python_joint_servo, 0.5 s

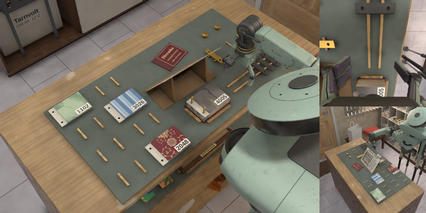R joints 111 103 -78 108 -73 97 -84, 488 -372 69, 0 0 -100, -99 11 0, 108. Torso joints 600. Base. Camera 31 569 1198, 41 -44 -80, -74 -68 -1
arm.servo_j([1.940, 1.806, -1.355, 1.891, -1.273, 1.695, -1.470])
arm.gripper.move(0.108)
torso.move(0.600)
base.move(0.000, 0.000, 0.000)

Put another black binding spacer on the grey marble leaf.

arm.servo_j([1.895, 1.768, -1.436, 1.544, -1.378, 1.712, -1.781])
